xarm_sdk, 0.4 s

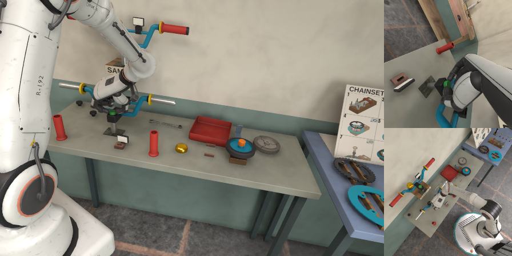R 536 307 898, 33 24 -91, -60 80 -1, 9, tips 24 44 154, 25 88 157, 9 62 105, -14 57 93, -30 55 84. Base. Camera -29 -403 1377, 74 42 -52, 54 -83 10
arm.set_servo_cartesian([536.1, 307.2, 898.3, -179.5, 24.0, -143.1])
arm.set_gripper_position(58)
arm.move_thumb(23.9, 44.1, 154.1)
arm.move_index(24.9, 87.7, 156.5)
arm.move_middle(8.8, 61.8, 104.7)
arm.move_ring(-13.8, 57.2, 92.9)
arm.move_little(-30.4, 55.4, 84.5)
base.move(0.0, 0.0, 0.0)

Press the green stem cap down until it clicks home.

arm.set_servo_cartesian([536.5, 307.1, 897.2, -179.4, 23.9, -143.1])
arm.set_gripper_position(0)
arm.move_thumb(25.1, 50.4, 152.1)
arm.move_index(26.3, 81.2, 154.2)
arm.move_middle(8.8, 61.9, 97.5)
arm.move_ring(-13.7, 58.1, 85.8)
arm.move_little(-29.0, 56.5, 77.5)
base.move(0.0, 0.2, 0.0)
